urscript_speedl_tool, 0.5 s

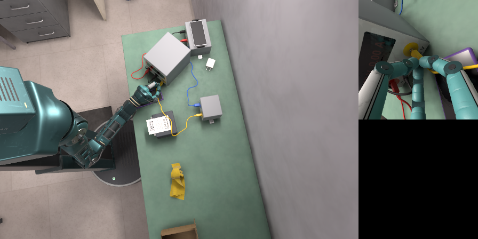R -120 1204 423, 58 54 61, -37 84 -39, 1, tips 0 -7 151, 9 5 152, -8 4 153. Base. Camera 1253, 0 98 19, 100 0 0

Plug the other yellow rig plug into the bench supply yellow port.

speedl(in_tool([-0.001, -0.001, 0.002, 0.00, 0.00, 0.00]), a=5)
rq_move(255)
set_thumb([0.000, 0.000, 0.000])
set_index([0.000, 0.000, 0.000])
set_middle([0.000, 0.000, 0.000])
set_base([0.000, 0.000, 0.000])
